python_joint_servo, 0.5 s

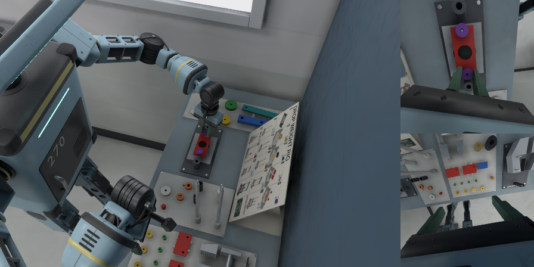R joints 91 45 -74 116 91 -102 71, 387 -192 312, 0 0 -100, 0 -100 0, 110. L joints 54 50 -61 86 74 -82 -84, 447 329 70, -7 -16 -99, -92 38 0, 24. Torso joints 519. Base. Camera 593 -460 1182, -12 57 -81, 98 22 1
right.servo_j([1.592, 0.778, -1.300, 2.020, 1.592, -1.781, 1.235])
right.gripper.move(0.110)
left.servo_j([0.950, 0.876, -1.059, 1.495, 1.298, -1.425, -1.461])
left.gripper.move(0.024)
torso.move(0.519)
base.move(0.000, 0.000, 0.000)

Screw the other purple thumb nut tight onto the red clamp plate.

left.servo_j([0.952, 0.878, -1.058, 1.505, 1.298, -1.430, -1.454])
left.gripper.move(0.012)
